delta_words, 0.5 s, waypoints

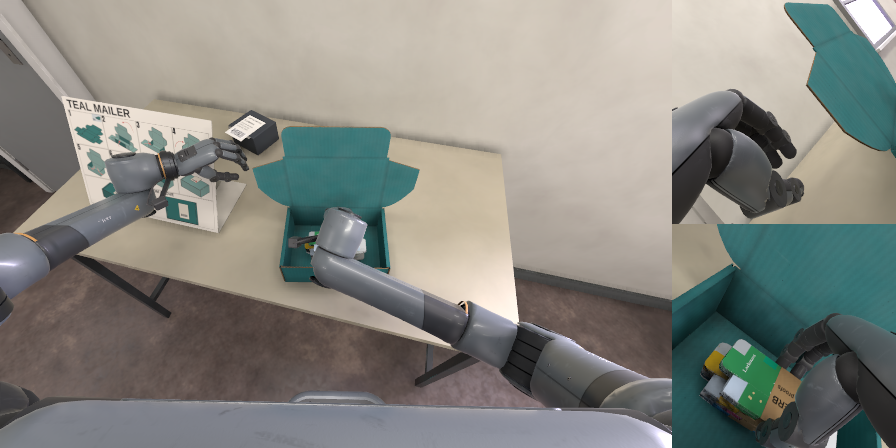R -5 614 379, 1 100 -1, 0 1 100, 54, tips 17 10 124, 27 80 125, 6 81 124, -16 81 121. L -243 517 521, 56 77 31, -67 64 -38, 20, tips 17 -28 123, 25 -65 124, 6 -65 124, -14 -65 121. Base. Head 1 55. Camera 1489, 0 82 57, 100 0 0

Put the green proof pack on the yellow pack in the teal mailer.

R down 8 close 15t501514499i501491499m500497499r499498499 L right 0t500500500i500500500m500501500r500500500 B500500500
